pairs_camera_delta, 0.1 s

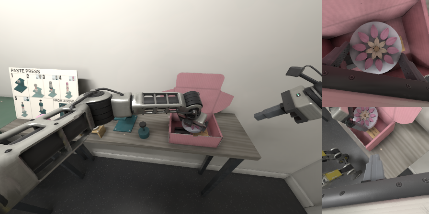R 345 32 375, -44 45 78, 60 -51 62, 0. L 157 83 538, 26 48 84, 80 38 -46, 108. Base. Head 6 39. Camera 474, 0 -78 -63

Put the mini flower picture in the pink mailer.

R: position x=+0 y=+0 z=+0 grip=+1 | L: position x=-1 y=+18 z=+15 rotation rx=+0.1 ry=+0.1 rz=-0.1 grip=-13 | base forward=+0 left=+0 turn_left=+0.0
